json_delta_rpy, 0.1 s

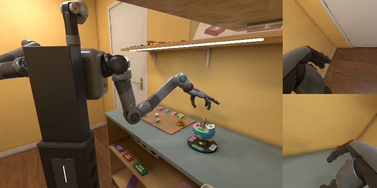R 193 -690 196, 18 -15 -97, -19 -97 12, 83, tips 17 22 123, 28 90 125, 6 153 101, -17 96 121. L 417 444 397, 0 -1 -100, -100 -1 0, 96, tips 17 13 122, 29 -106 123, 6 -107 125, -18 -107 121. Base. Camera -666 -384 495, 97 7 -25, 6 -100 -1

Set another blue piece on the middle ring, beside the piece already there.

{"right": {"position": {"x": 13.8, "y": 2.4, "z": -7.6}, "rotation": {"roll": 0.0, "pitch": 0.4, "yaw": 8.8}, "grip": 0.86}}
